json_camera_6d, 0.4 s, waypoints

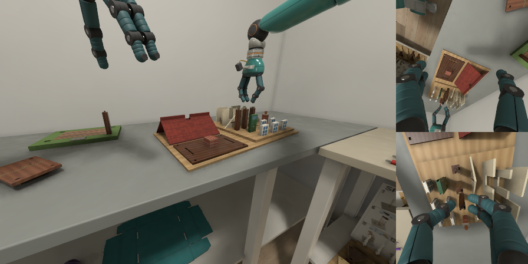R 216 -141 555, -1 95 33, -45 -30 84, 22, tips 0 -20 145, 12 19 147, -12 18 147. L -137 -134 233, 14 86 50, -82 -18 54, 126, tips 0 75 145, 12 -74 147, -12 -74 147. Base. Head -46 18. Camera 183, 0 -95 -31
{"right": {"position": [0.216, -0.141, 0.555], "rotation": [-0.894, 0.137, -0.426, -0.447, -0.297, 0.844], "gripper": 0.022, "thumb": [0.000, -0.020, 0.145], "index": [0.012, 0.019, 0.147], "middle": [-0.012, 0.018, 0.147]}, "left": {"position": [-0.137, -0.134, 0.233], "rotation": [-0.550, 0.485, -0.680, -0.823, -0.178, 0.539], "gripper": 0.126, "thumb": [0.000, 0.075, 0.145], "index": [0.012, -0.074, 0.147], "middle": [-0.012, -0.074, 0.147]}, "base": [0.000, 0.000, 0.000], "head": [-0.800, 0.314]}

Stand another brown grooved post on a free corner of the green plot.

{"right": {"position": [0.213, -0.141, 0.556], "rotation": [-0.894, 0.141, -0.425, -0.448, -0.293, 0.845], "gripper": 0.022, "thumb": [0.000, -0.020, 0.145], "index": [0.012, 0.019, 0.147], "middle": [-0.012, 0.018, 0.147]}, "left": {"position": [-0.139, -0.133, 0.234], "rotation": [-0.549, 0.488, -0.679, -0.823, -0.176, 0.540], "gripper": 0.126, "thumb": [0.000, 0.075, 0.145], "index": [0.012, -0.074, 0.147], "middle": [-0.012, -0.074, 0.147]}, "base": [-0.006, -0.003, -0.019], "head": [-0.800, 0.314]}
